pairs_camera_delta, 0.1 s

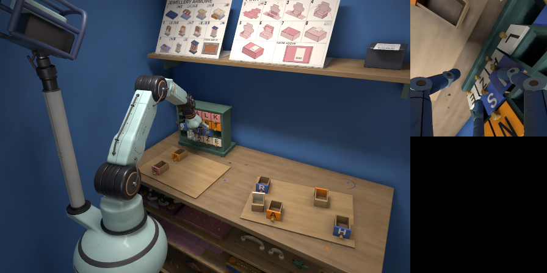R -36 -13 1578, 27 67 69, 52 -71 48, 71, tips 0 -43 146, 38 22 146, -38 22 146. Base. Camera 871, -6 -88 -47

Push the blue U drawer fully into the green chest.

position x=+7 y=-5 z=+11 rotation rx=+0.2 ry=+0.0 rz=-0.1 thumb thumb_x=+0 thumb_y=+1 thumb_z=+0 index index_x=+1 index_y=+0 index_z=+0 middle middle_x=+0 middle_y=+0 middle_z=+0 | base forward=+0 left=+0 turn_left=+0.0
